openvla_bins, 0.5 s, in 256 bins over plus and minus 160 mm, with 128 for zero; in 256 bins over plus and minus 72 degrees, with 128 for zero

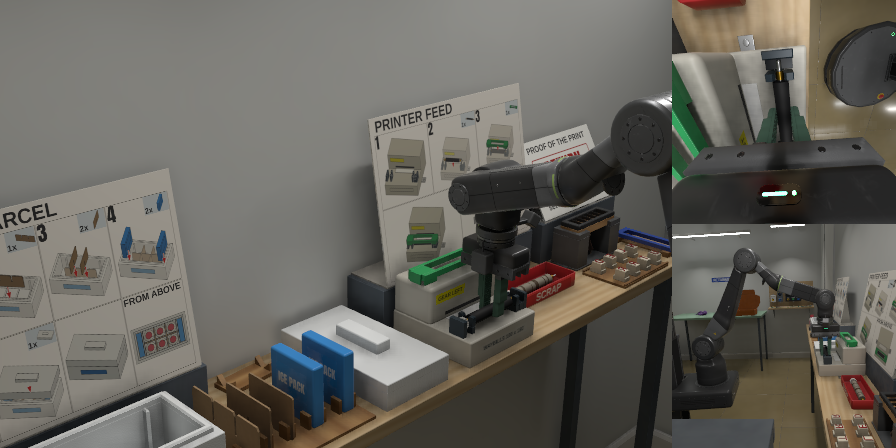R 271 144 1613, 0 94 35, 68 26 -69, 19. Camera 780, -1 -94 -35

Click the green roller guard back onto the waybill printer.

128 126 127 128 128 128 120
